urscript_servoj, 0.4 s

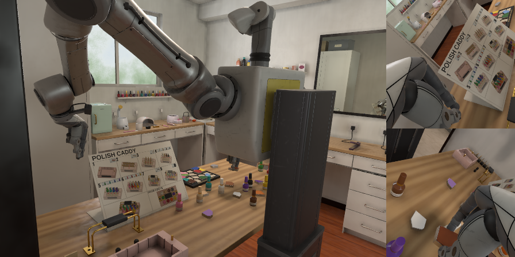R joints 28 87 -69 111 -57 45 79, 344 -324 127, 0 3 -100, -22 97 3, 15, tips 15 28 134, 16 70 135, 7 49 67, -11 46 60. L joints 33 125 -53 134 133 -23 -40, 405 452 331, 2 -2 -100, -75 66 -3, 0, tips 17 -41 133, 20 -54 135, 7 -47 74, -11 -44 65. Torso joints 842. Base. Camera -406 760 579, 69 -70 -19, -71 -71 3
servoj([0.4836, 1.5174, -1.2103, 1.9392, -0.9988, 0.7934, 1.3704]) # right
rq_move(218) # right
set_thumb([0.015, 0.028, 0.134]) # right
set_index([0.016, 0.070, 0.135]) # right
set_middle([0.007, 0.049, 0.067]) # right
set_ring([-0.011, 0.046, 0.060]) # right
servoj([0.5703, 2.1802, -0.9276, 2.3415, 2.3164, -0.3974, -0.6944]) # left
rq_move(255) # left
set_thumb([0.017, -0.041, 0.133]) # left
set_index([0.020, -0.054, 0.135]) # left
set_middle([0.007, -0.047, 0.074]) # left
set_ring([-0.011, -0.044, 0.065]) # left
set_torso([0.842])
set_base([0.000, 0.000, 0.0000])

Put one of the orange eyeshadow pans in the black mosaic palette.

servoj([0.7424, 1.2954, -1.2598, 1.6044, -1.0667, 1.2788, 1.0589]) # right
rq_move(255) # right
set_thumb([0.014, 0.042, 0.130]) # right
set_index([0.018, 0.057, 0.131]) # right
set_middle([0.007, 0.048, 0.068]) # right
servoj([0.5699, 2.1796, -0.9305, 2.3419, 2.3175, -0.3952, -0.6973]) # left
set_thumb([0.018, -0.045, 0.133]) # left
set_index([0.019, -0.056, 0.135]) # left
set_torso([0.843])
set_base([0.000, 0.000, -0.0001])
